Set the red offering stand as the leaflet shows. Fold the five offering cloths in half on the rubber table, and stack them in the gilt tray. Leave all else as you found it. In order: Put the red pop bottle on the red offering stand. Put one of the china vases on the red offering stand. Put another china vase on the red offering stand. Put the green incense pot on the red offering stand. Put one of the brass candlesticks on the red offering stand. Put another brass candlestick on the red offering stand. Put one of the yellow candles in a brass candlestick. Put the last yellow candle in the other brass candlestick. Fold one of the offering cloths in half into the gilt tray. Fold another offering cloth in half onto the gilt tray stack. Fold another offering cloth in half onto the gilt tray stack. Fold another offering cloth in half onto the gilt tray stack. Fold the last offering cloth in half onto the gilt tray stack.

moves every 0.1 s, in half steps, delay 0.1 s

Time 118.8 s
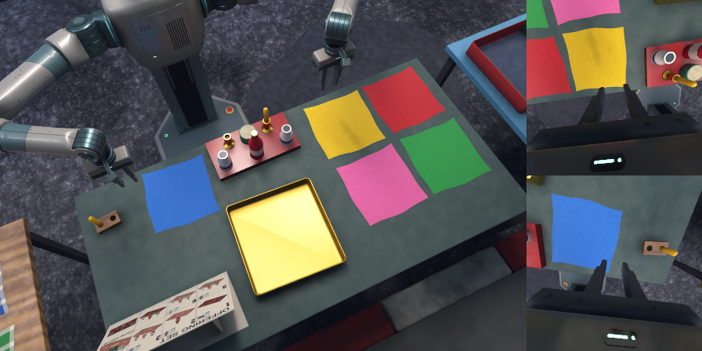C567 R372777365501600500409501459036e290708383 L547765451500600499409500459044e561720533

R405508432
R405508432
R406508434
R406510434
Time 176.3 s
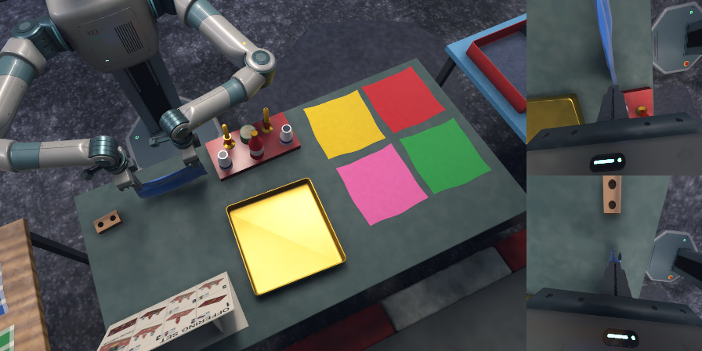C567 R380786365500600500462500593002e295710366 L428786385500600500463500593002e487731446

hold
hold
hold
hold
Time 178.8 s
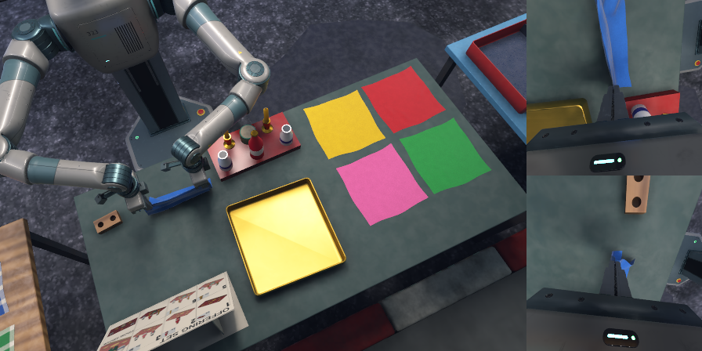C567 R385801352500600501462499593002e302718365 L434801372500600501463499593002e481738442

R513540467 L514540469
R514540469 L514540469
R512540469 L514540469
R513540471 L513540471e477512486
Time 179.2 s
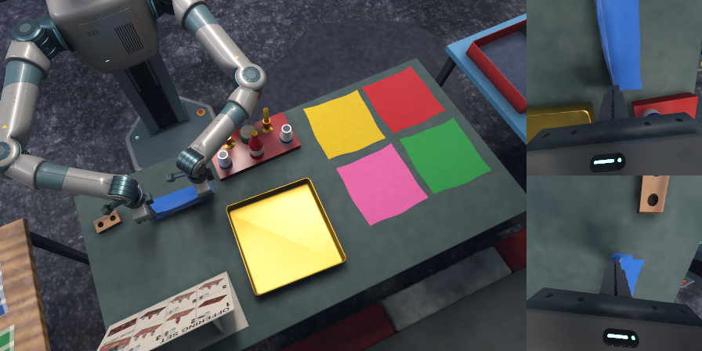C567 R388808346500600501462499593002e306723365 L436808366500600501463499593002e478741440

R511536474 L511536474
R509530481 L508528479
R504518486 L506518486
R502510493 L504510493
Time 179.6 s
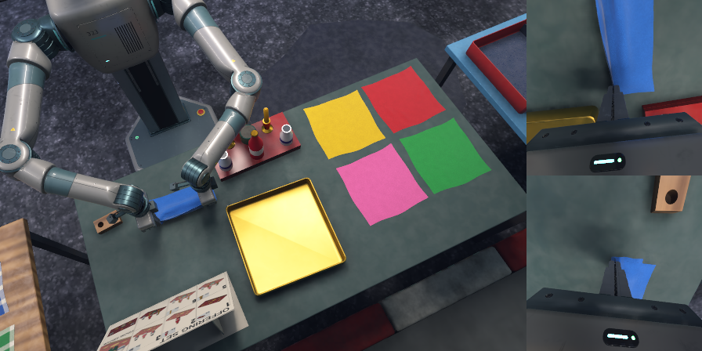C567 R390815340500600501462499593002e310728366 L438815360500600501463499593002e475743438

hold
L501500502
hold
hold
R500498500 L500500500
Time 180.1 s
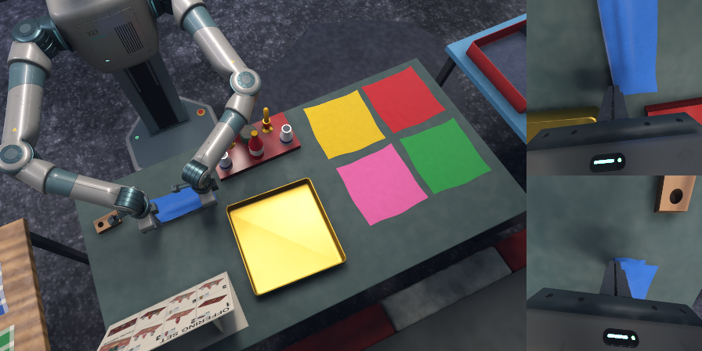C567 R390816340500600500462500593002e311729366 L439816360500600500463500593002e474744437

R501498498 L501500498
R504498493 L502498493
R505498488 L505498488
R508498483 L506498484
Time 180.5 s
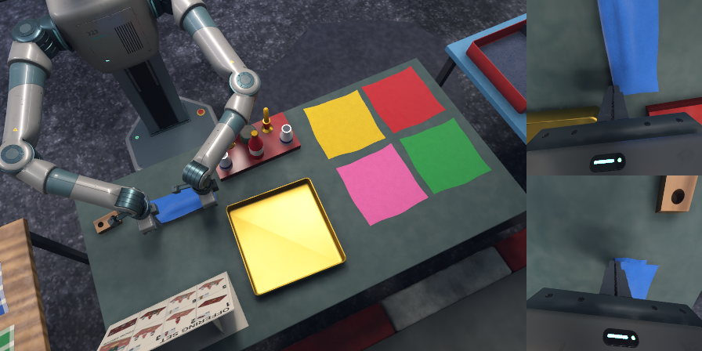C567 R390816339500600500462500593002e312729366 L439816359500600500463500593002e473744437

R507498481 L509498481
R507498481 L507498481
R506500486 L508498485
R505498488 L505498488
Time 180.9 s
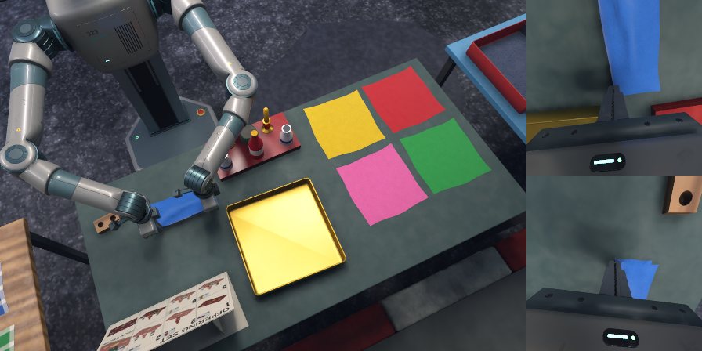C567 R392816336500600501462499593002e314729366 L440816356500600501462499593002e471743435

R504498493 L504496493
hold
R500498500
hold
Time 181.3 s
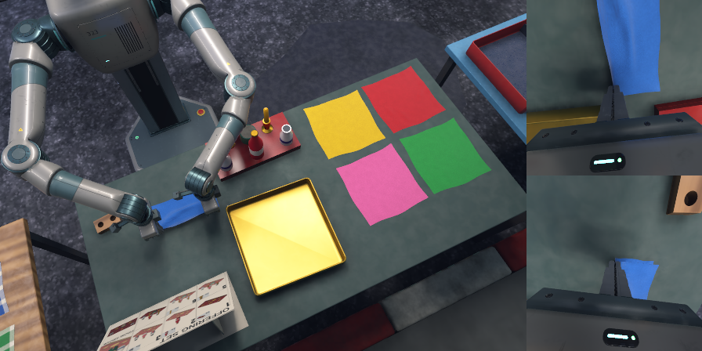C567 R393816334500600500462500593002e316729366 L441816354500600500463500593002e470743434

hold
hold
hold
L501498502
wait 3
R499488502 L500488506
R498476507 L498476509
R495456512 L497456511
R492440517 L494442516
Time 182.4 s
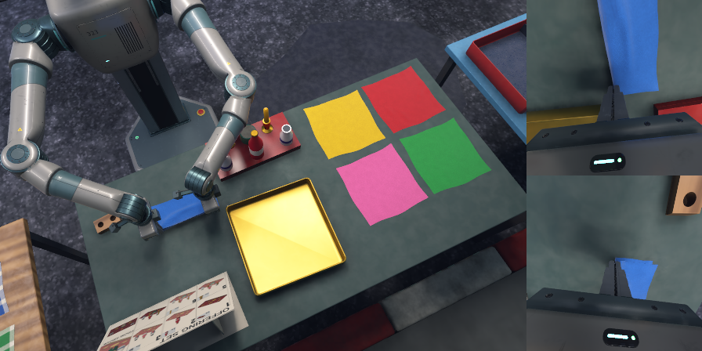C567 R392815334500600500462500593002e315729366 L441815354500600500463500593002e470742434

R491424519 L491424519
R492410521 L490410522
R493404519 L493402519e510448497
R494400514 L494400516
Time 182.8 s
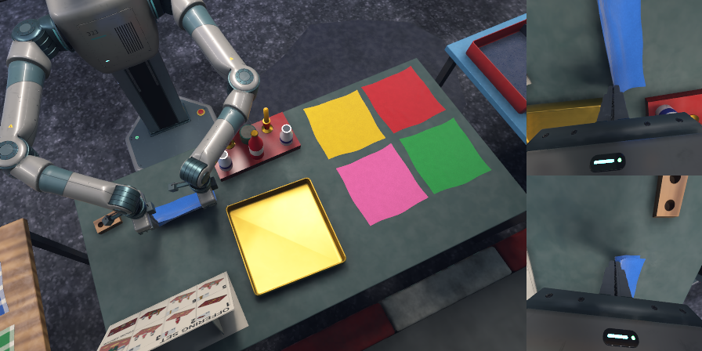C567 R391805336500600500462500593002e311722365 L440805356500600500463500593002e473737435

R496400509 L496398509
R498400507 L497400505
R499408504 L499410502
R499420502 L499422502
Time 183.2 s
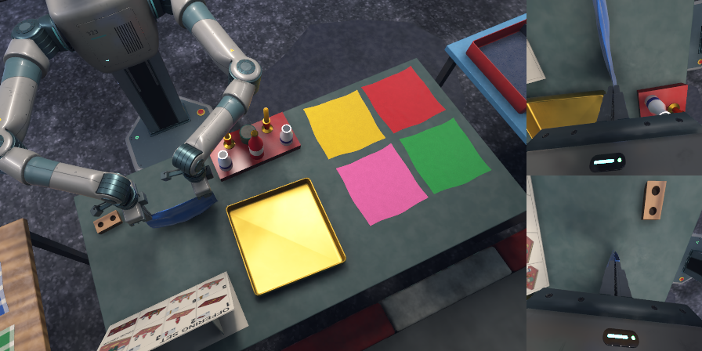C567 R391786338500600500462500593002e309712366 L439786358500600500463500593002e475728435

R499440502 L499440502
R501456502 L499456502
R499476502 L501474502
hold
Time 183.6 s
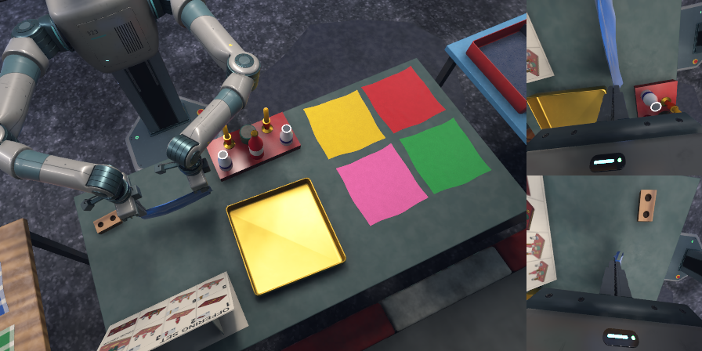C567 R390775338500600500462500593002e309707366 L439774358500600500463500593002e474722435

hold
hold
hold
hold
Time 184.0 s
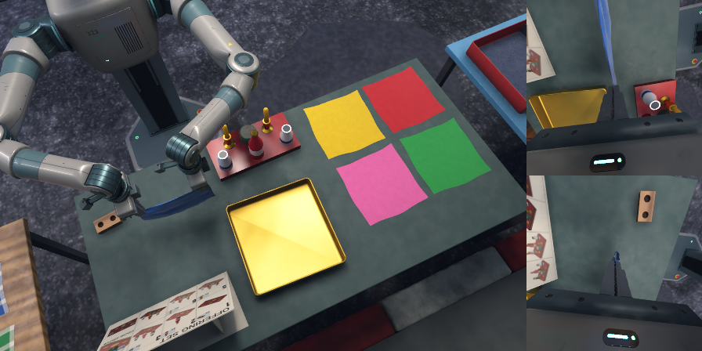C567 R390773338500600500462500593002e309706366 L439773358500600500463500593002e474721434

B503505500
B508514500
B514526500
B520536500
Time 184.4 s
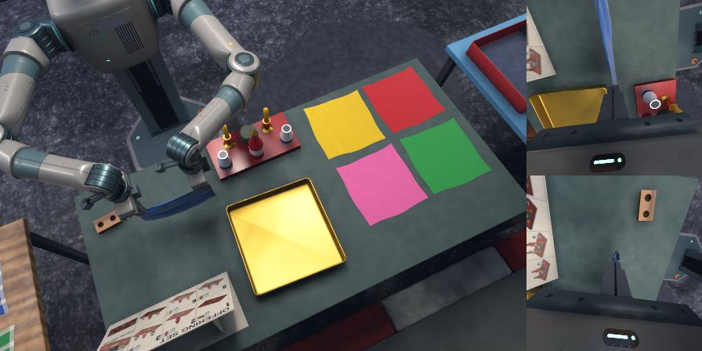C567 R392773338501600500462500593002e312706366 L441773358501600500463500593002e477721434

L509502504 B525544501
R505498503 B528550501
B531555500
B533558500
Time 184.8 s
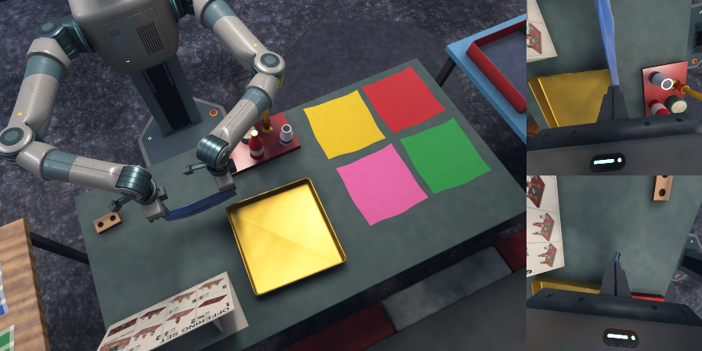C567 R414774336500600500462500592002e333706364 L462773356500600500462500593002e497721433

B533559500
B532557501
B530554501
B527549501
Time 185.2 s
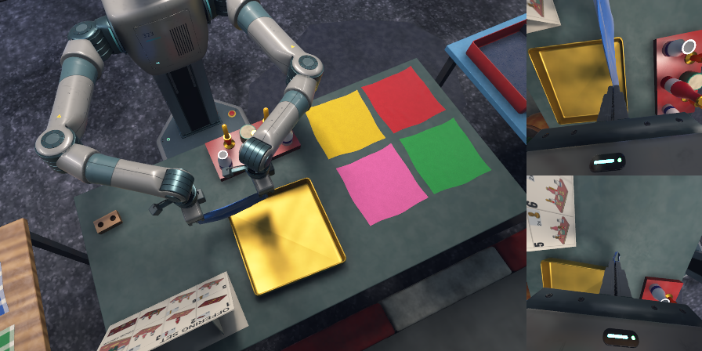C567 R441774334500600500462500592002e360706362 L490773354500600500462500593002e525721430

B523543500
B519534500
B514524500
B508513501
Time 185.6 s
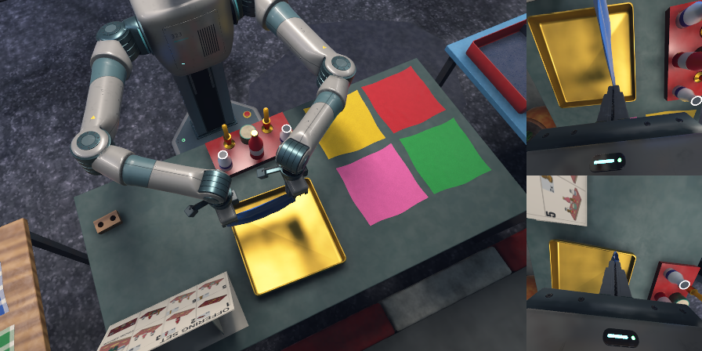C567 R463773332500600500462500592002e381706360 L512773352500600500462500593002e546721429

hold
hold
hold
R501498502
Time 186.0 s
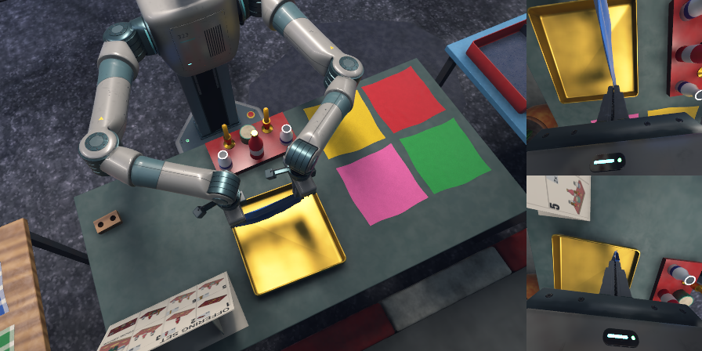C567 R467773332500600500462500592002e385706359 L515773352500600500462500593002e550721428

hold
hold
hold
hold
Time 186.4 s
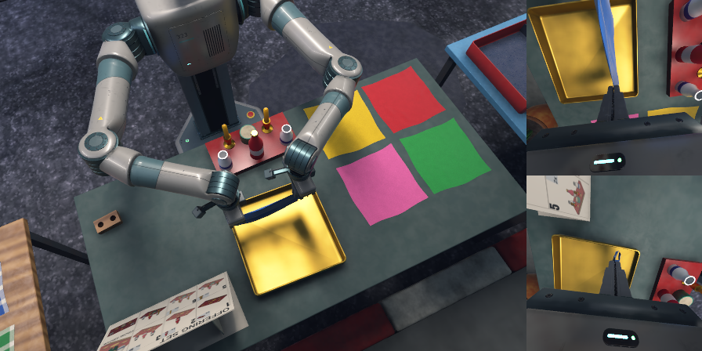C567 R467773332500600500462500592002e386706359 L515773352500600500462500593002e550721428

hold
hold
hold
hold
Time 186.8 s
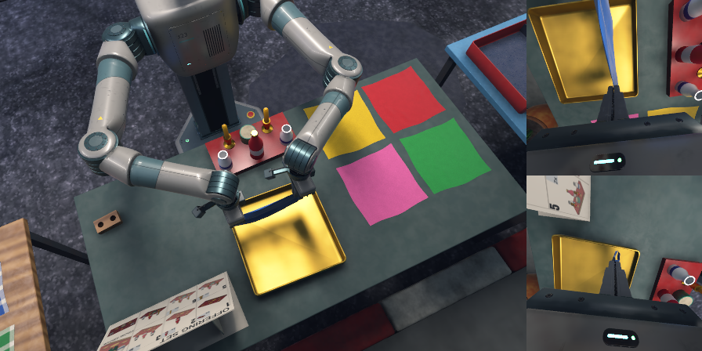C567 R467773332500600500462500592002e386706359 L515773352500600500462500593002e550721428

R503500497498500499500 L503500497498500499500
R507502490494500500500 L507502490495500497500
R514506477491500496500 L514506477491500496500
R520508469486502496500 L522510467486500496500
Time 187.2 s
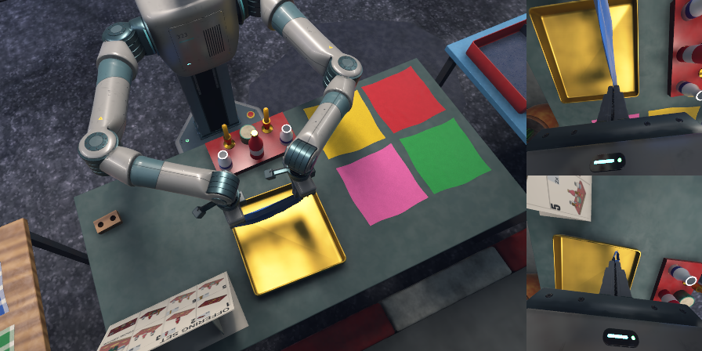C567 R467774331500600500462501592002e386706359 L515773351500600500462501593002e550721428

R525514457483502492500 L528514454484500494500
R531516449479502492500 L534518446479502492500
R535520442476502490500 L537520439476502490500
R538520437474502491500 L539520434474502489500
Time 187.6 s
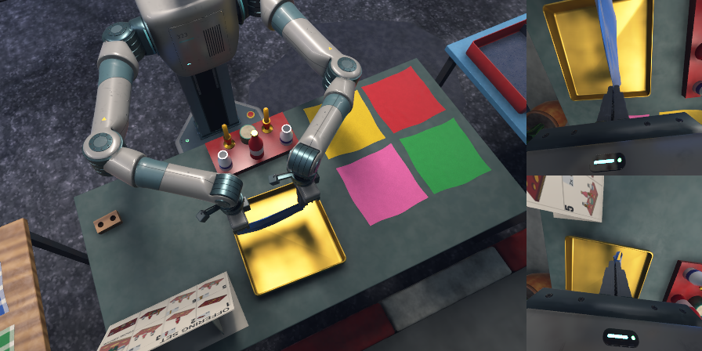C567 R471776324504599490463510592002e388707359 L520776344504599491463510592002e550722428

R539520434474502489500 L543520431474502489500
R541520434474502489500 L542520430474502489500
R541522432472502489500 L542522430472502489500
R539522434472502489500 L540520430472502489500e493516496
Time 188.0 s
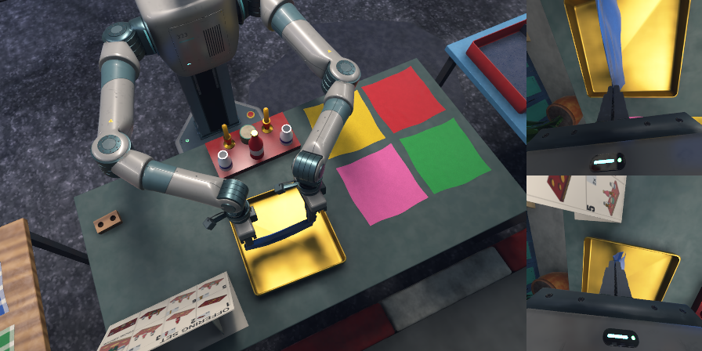C567 R478780312509597476465526590002e392710360 L527780331510597476465526590002e549725428

R534520444476502490500 L537518441476502490500
R529516456481502493500 L530516454481502493500
R518522470488500495500 L520522469486502496500
R512530484491500496500 L514530483
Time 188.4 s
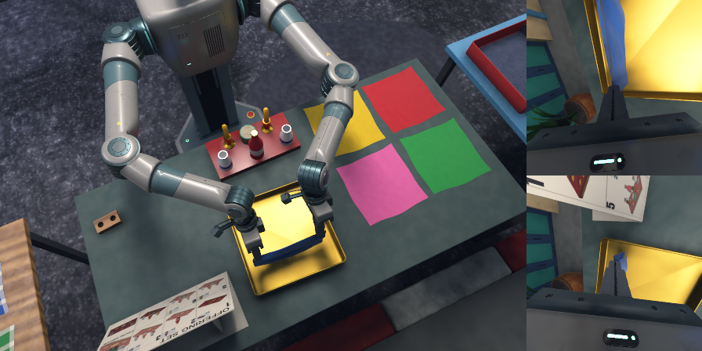C567 R484784303514592464468539586002e396714360 L533784321514592464467539586002e548727427

R502536501 L504536501495500497500
R497534518 L496534516
R488526531498500499500 L488528531496500499500
R484522540496500499500 L484522540496500499500
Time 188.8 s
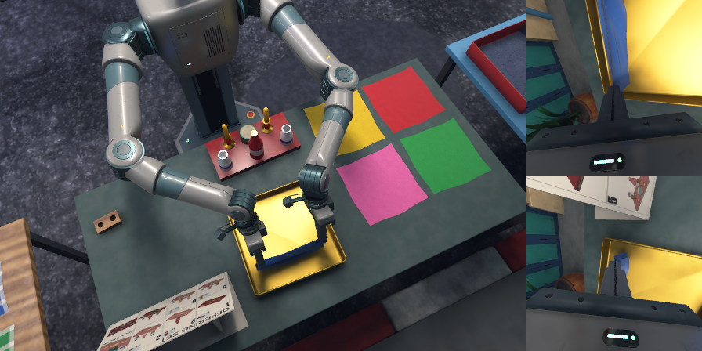C567 R486790300515590459469544584002e397717360 L535790319516590459469544584002e549731428

R483520542 L484520544496500499500
R483522542498500499500 L483520542
R484524540498500499500 L485524542498500499500
R484526540498500499500 L484526540498500499500
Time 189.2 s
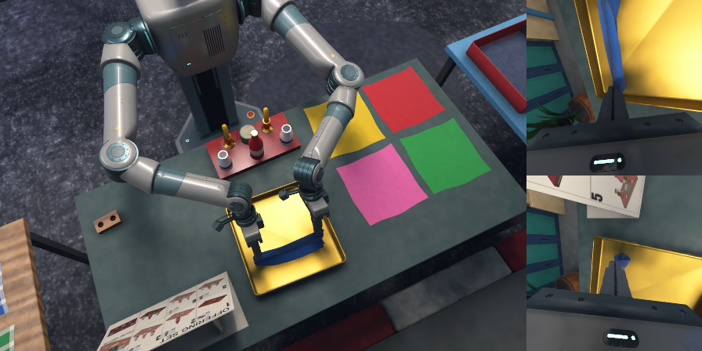C567 R483794307516589457469546583002e392719359 L533794325516589457469546583002e555735433

R486526539498500499500 L484526540498500499500
R486526539498500499500e487508498 L486526539498500499500
R484526538498500499500 L484528538498500499500
R483526536496500499500 L486528537496500499500
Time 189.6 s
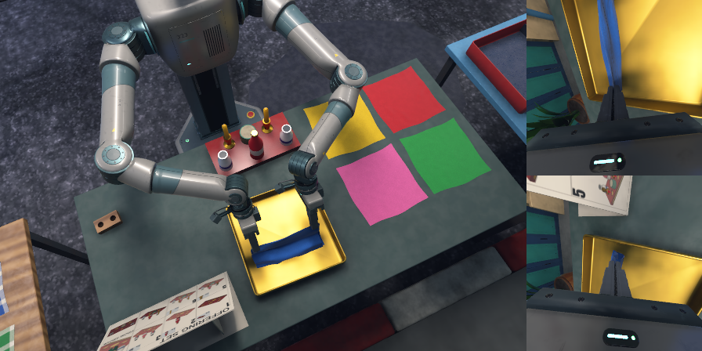C567 R481799313517588455469548582002e388720359 L530799332517588455469548582002e559739438

R486528537 L486528537e514518519
R485530535498500499500 L486530537
R487530535498500499500 L487530535498500499500
R485532535498500499500 L485532535498500499500
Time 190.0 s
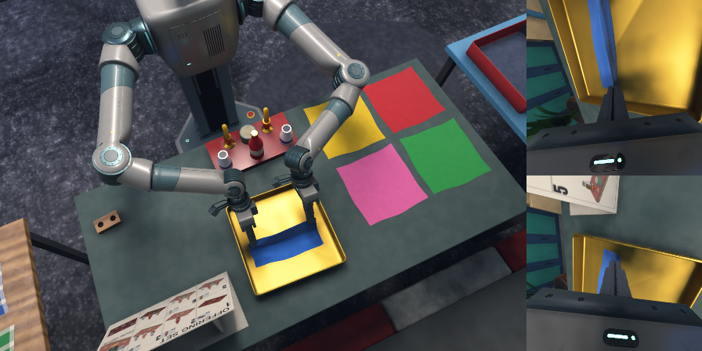C567 R479804319517587454470550581002e385722358 L528804338517587453469550581002e562742442

R485532535496500499500 L487532535498500499500
R487530535496500499500 L487530535498500499500
R489526532 L488526531496500499500
R489522528498500499500 L489522526
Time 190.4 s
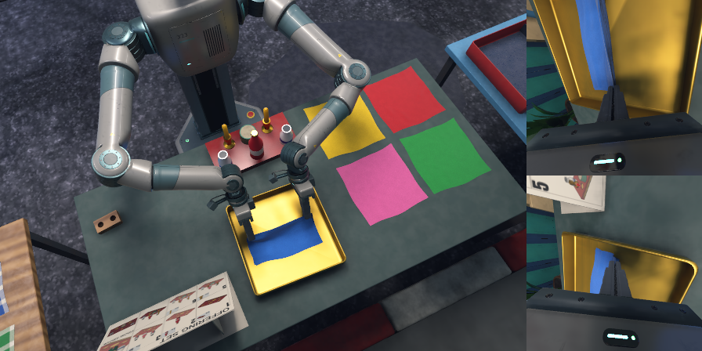C567 R476810325518586452470552580002e383726358 L526810344518586452470551580002e564746445

R492518521 L492518521
R494514514 L494514516
R495508510 L497508511
hold
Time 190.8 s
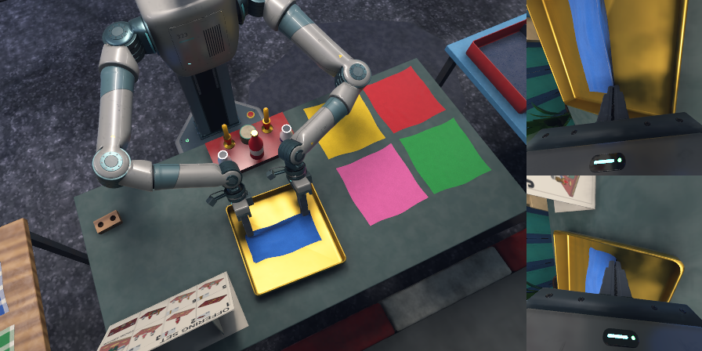C567 R475814329518585451470553580002e382729359 L524814348518585451470553580002e565749447

hold
L499498502499500498500
hold
R500498500498500501500
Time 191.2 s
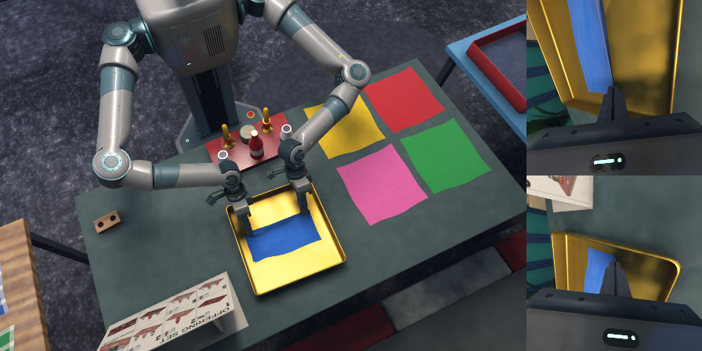C567 R475814330518585451470552580002e382729359 L524814348518585451470553580002e565750448

hold
hold
R499498502
hold
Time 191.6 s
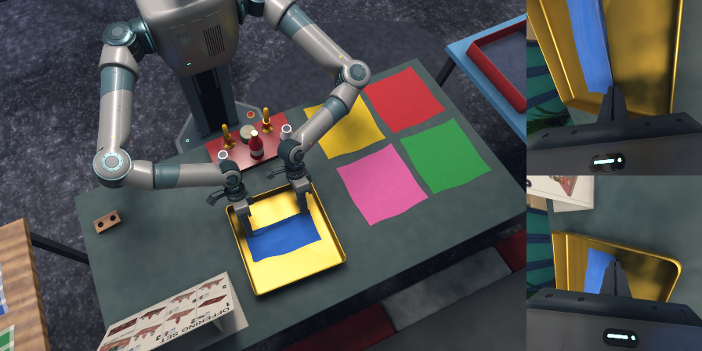C567 R475814329518585450470553579002e382729359 L524814348519585451470553580002e565750448

R499498502500500500520 L498498501500500500520
hold
hold
hold
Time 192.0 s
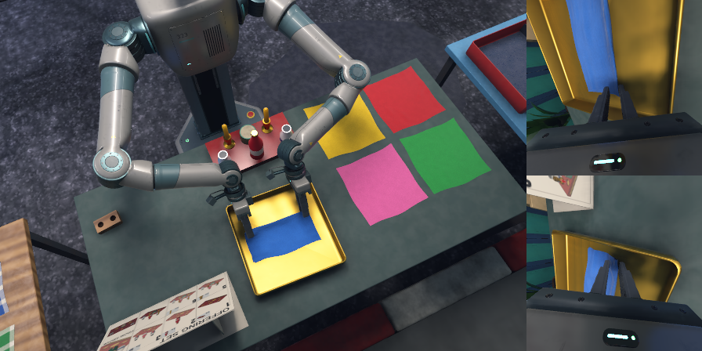C567 R475814330518585450470553579022e382729359 L524814348519585451470553580022e565750448

R499496502 L499496502
R497492505 L500492506
R496486509 L496486509
R494476516 L494474516
R492464521 L492464521
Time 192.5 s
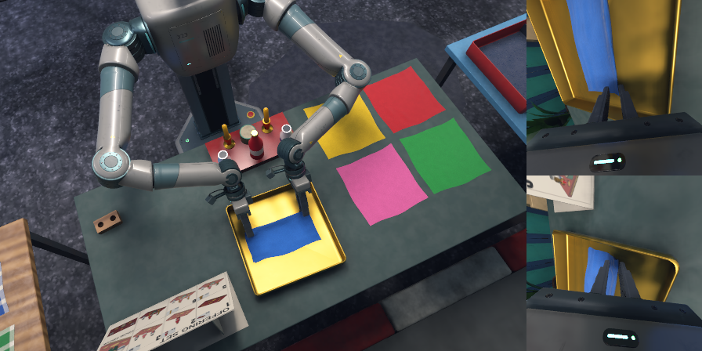C567 R475813330518585450470553579022e382729358 L524813349519585451470553580022e565749448

R489454526 L491454526
R488446531502500499500 L488448531
R487446535511498503500 L485444534510498505500
R484446538521498508500 L484446538521498508500
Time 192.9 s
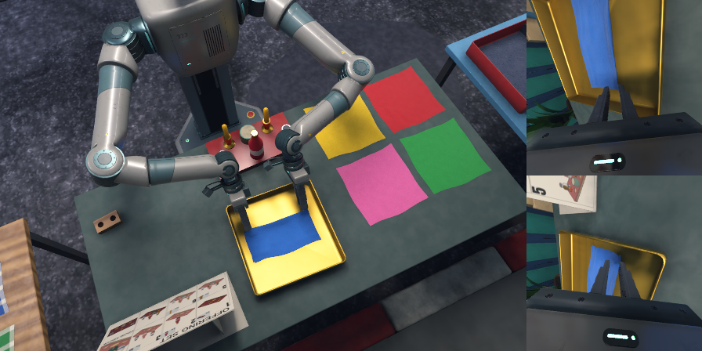C567 R473806335518585451470552580022e380725358 L522806353519585451470553580022e567746449

R482446539529498513500 L484446540531496512500e496452480
R481448541534496515500 L483446540533496513500e493448477
R481446541535496515500 L481446541534496515500
R481444541535496515500 L479446542535496515500
